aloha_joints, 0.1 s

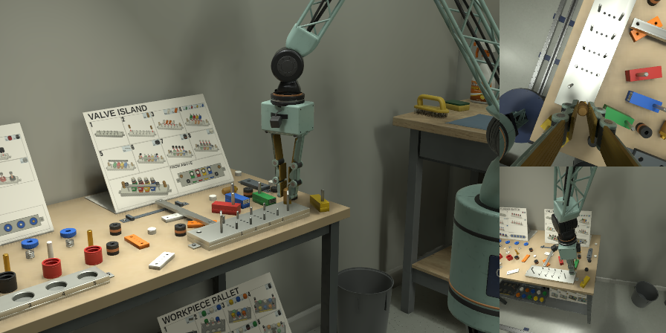R joints 81 25 123 1 32 -59, 128 -596 67, 1 0 -100, -38 -93 0, 20. Torso joints 21. Base. Camera 1758 -305 621, -93 -23 -28, -23 97 -2
[1.411, 0.435, 2.147, 0.010, 0.555, -1.033, 0.12, 0.021, 0.000, 0.000, 0.000]

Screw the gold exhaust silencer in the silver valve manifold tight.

[1.412, 0.436, 2.144, 0.008, 0.564, -0.666, 0.00, 0.021, 0.000, 0.000, 0.000]
